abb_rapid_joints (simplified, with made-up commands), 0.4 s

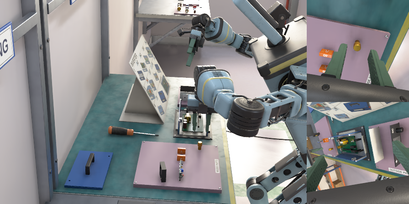R joints 64 70 -9 114 -65 80 42, 461 -304 178, 24 72 -65, 0 -67 -74, 110. L joints 128 54 -89 128 -83 93 -17, 407 219 85, 1 1 -100, -100 2 -1, 36. Torso joints 351. Base. Camera 482 1750 877, 6 -91 -41, -100 -8 3
T_ROB_R: MoveAbsJ [64.1,69.6,-9.3,114.0,-65.4,80.3,41.7], v10, fine, tool0;
T_ROB_R: g_MoveTo 110.0;
T_ROB_L: MoveAbsJ [128.1,54.0,-89.4,127.8,-83.3,92.9,-17.2], v10, fine, tool0;
T_ROB_L: g_MoveTo 36.3;
Set_torso [351.0];
Set_base [0.0,0.0,0.0];

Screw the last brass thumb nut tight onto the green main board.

T_ROB_R: MoveAbsJ [64.2,69.6,-9.3,114.0,-65.4,80.3,41.7], v10, fine, tool0;
T_ROB_L: MoveAbsJ [126.8,58.3,-89.5,128.6,-84.5,92.7,3.7], v80, fine, tool0;
Set_base [-0.1,-0.1,0.0];
